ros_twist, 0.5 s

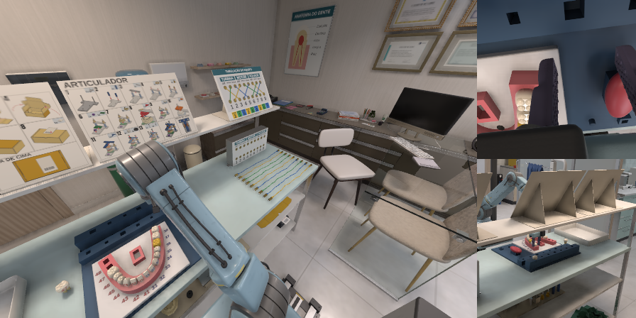R 620 67 106, 6 -6 -100, 10 -99 6, 44. Base. Camera 5 124 697, 61 -57 -56, -68 -73 0

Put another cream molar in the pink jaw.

twist: {linear: {x: 0.115, y: -0.151, z: -0.004}, angular: {x: 0.12, y: -0.24, z: -0.17}}
gripper: {position: 0.052}
cmd_vel: {linear: {x: 0.000, y: 0.000}, angular: {z: 0.000}}
